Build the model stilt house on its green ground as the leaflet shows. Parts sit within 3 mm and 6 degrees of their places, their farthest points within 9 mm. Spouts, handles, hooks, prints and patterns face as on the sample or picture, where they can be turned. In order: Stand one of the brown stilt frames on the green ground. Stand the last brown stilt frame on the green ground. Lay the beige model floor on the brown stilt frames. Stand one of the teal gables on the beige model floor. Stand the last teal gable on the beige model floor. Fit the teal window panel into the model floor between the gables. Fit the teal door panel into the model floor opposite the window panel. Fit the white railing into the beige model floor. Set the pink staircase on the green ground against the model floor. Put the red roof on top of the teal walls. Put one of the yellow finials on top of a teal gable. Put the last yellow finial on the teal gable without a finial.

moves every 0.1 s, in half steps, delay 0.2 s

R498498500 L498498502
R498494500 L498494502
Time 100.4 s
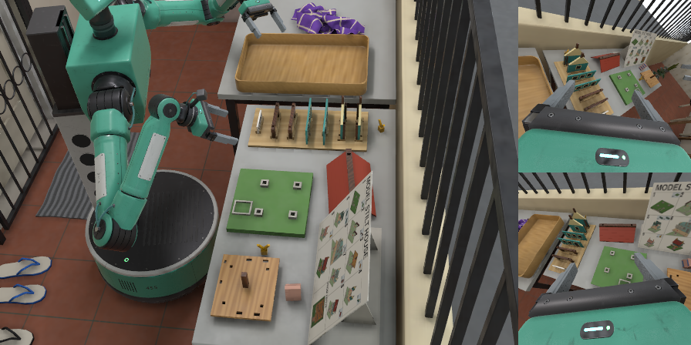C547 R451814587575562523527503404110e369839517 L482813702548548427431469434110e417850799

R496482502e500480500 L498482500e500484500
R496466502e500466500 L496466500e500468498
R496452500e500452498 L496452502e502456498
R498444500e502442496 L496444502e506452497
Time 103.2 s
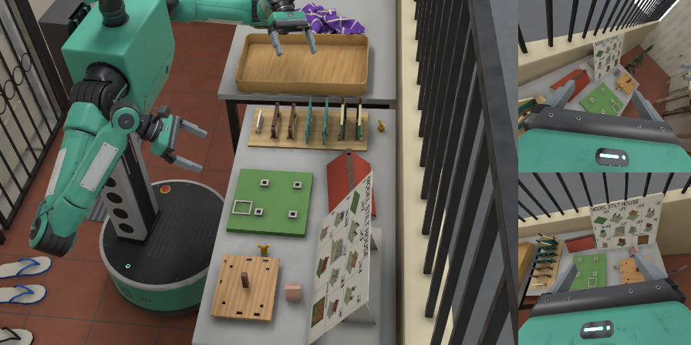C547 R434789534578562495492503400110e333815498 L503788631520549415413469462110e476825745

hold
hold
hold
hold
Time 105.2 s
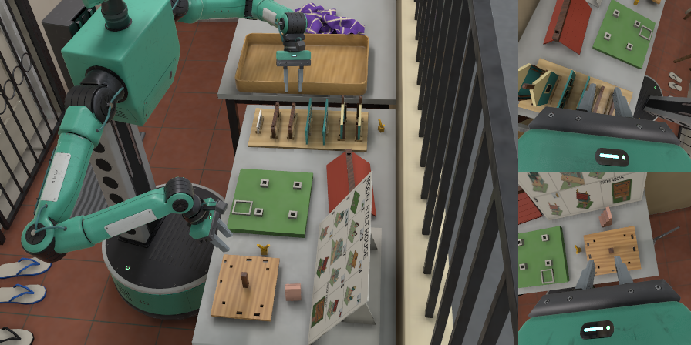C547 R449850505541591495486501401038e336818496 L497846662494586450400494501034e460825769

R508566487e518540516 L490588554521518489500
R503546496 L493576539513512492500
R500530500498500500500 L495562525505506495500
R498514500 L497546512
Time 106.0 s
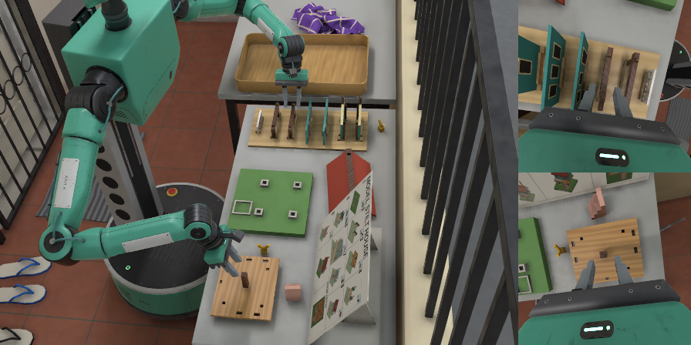C547 R452868502536593495487500401038e340827499 L495873674496593465401501514034e453826775

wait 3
R496496502 L498496500
hold
hold
L498498502
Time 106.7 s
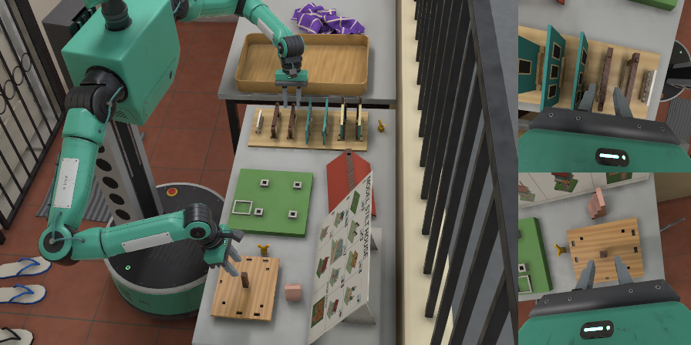C547 R451867502536593495487500401038e340827499 L495873674496593465401501514034e453826775

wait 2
Le508486501
Le517466506
Le521456508
Le521456506
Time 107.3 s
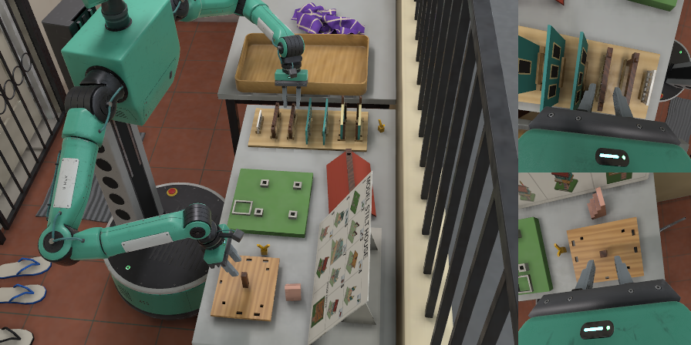C547 R452867502536593495487500401038e340827499 L495873674496593465401501513034e454822776

Le519458504
Le517460504
Le516462502
Le516464500
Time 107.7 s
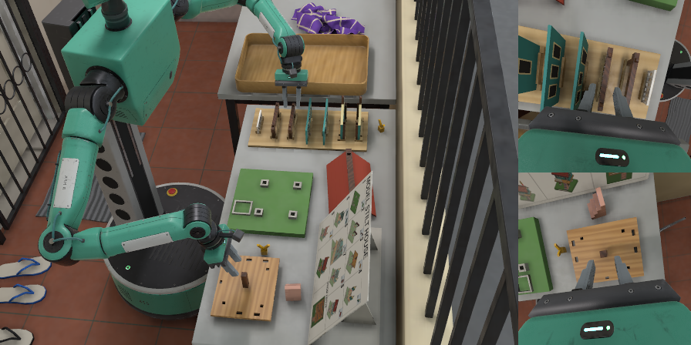C547 R452867502536593495487500401038e340826499 L495873674496594465401501513034e458813778

Le516464500
hold
hold
hold
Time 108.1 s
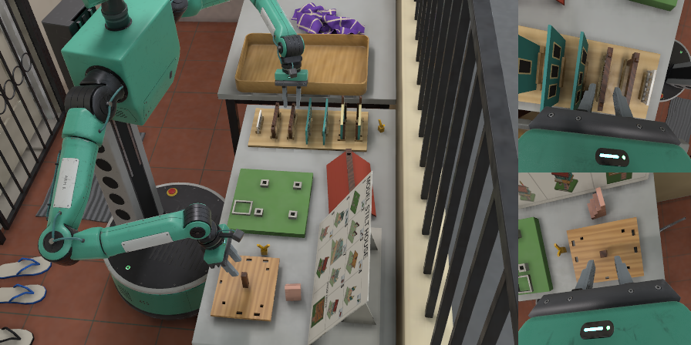C547 R452868502536593495487500401038e340827499 L495873674496593465401501514034e461806778

hold
L497518494
L496538486498500502500
L496548480
